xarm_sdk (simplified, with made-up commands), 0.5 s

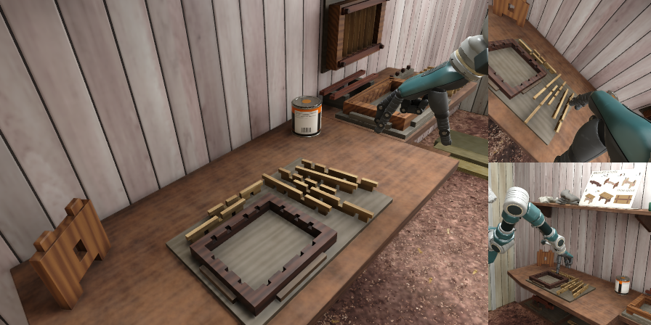R 299 -420 220, 0 0 -100, 100 0 0, 96, tips 15 -12 123, 23 106 124, 6 106 125, -10 40 66, -21 39 59. Base. Camera 203 200 544, 54 -64 -55, -80 -60 -9
arm.set_servo_cartesian([299.4, -419.9, 219.8, -179.9, -0.2, 90.0])
arm.set_gripper_position(850)
arm.move_thumb(15.0, -12.3, 123.0)
arm.move_index(23.2, 105.5, 124.3)
arm.move_middle(6.1, 106.3, 125.3)
arm.move_ring(-10.0, 40.1, 66.2)
arm.move_little(-21.4, 39.3, 59.3)
base.move(0.0, 0.0, 0.0)

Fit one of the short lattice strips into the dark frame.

arm.set_servo_cartesian([299.3, -419.6, 173.0, -179.9, -0.1, 90.0])
arm.move_thumb(14.9, -12.0, 123.1)
arm.move_index(22.6, 105.6, 124.3)
arm.move_middle(5.4, 106.3, 125.3)
arm.move_ring(-10.2, 39.4, 66.9)
arm.move_little(-21.2, 39.3, 59.3)
base.move(0.1, -0.1, 0.0)
